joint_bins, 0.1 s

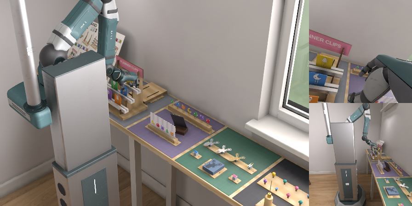R joints 93 43 145 -56 24, 66 -402 1023, 23 -23 -94, -38 -92 13, 32, tips 15 14 124, 15 79 126, 7 44 74. Torso joints 850. Base. Camera -1544 878 2245, 63 -56 -54, -67 -74 -1

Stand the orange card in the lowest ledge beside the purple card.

done
